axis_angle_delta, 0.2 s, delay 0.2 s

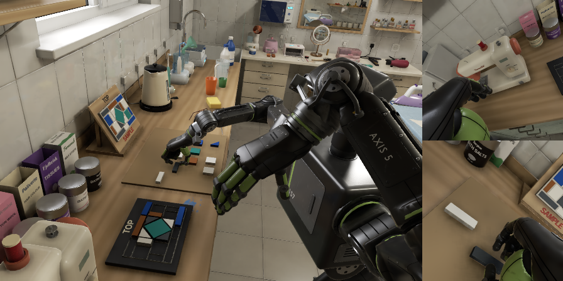R 369 -458 26, 0 0 -100, 95 -31 0, 11, tips 17 28 106, 18 65 108, 7 43 74, -10 40 67, -21 39 60. L 314 183 384, 0 0 -100, -100 0 0, 96, tips 15 12 123, 21 -106 124, 4 -106 125, -13 -107 122, -28 -104 102. Base. Camera 490 589 725, -21 -85 -48, -98 19 7

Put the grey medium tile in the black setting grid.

right position: 0.1 0.1 0.0; gripper: 1.1; thumb: 0.0 0.0 0.0; index: 0.0 0.0 0.0; middle: 0.0 0.0 0.0; ring: 0.0 0.0 0.0; little: 0.1 0.0 0.0
left position: 0.0 0.0 0.0; rotation: -0.74 0.67 -0.03 0.1
base: 0.0 0.0 0.0
